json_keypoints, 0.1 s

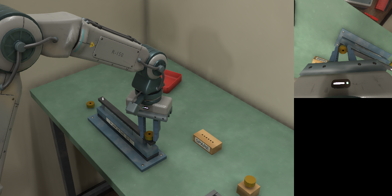R 539 -93 94, 0 0 -100, -23 97 0, 27. Camera -74 -520 730, 67 47 -57, 57 -82 -2
{"arm": {"points": [539.1, -93.7, 213.5, 543.9, -115.8, 93.4, 533.2, -70.6, 93.6]}}

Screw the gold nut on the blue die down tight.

{"arm": {"points": [539.4, -93.2, 213.7, 533.2, -113.0, 93.8, 544.1, -73.9, 93.6]}}
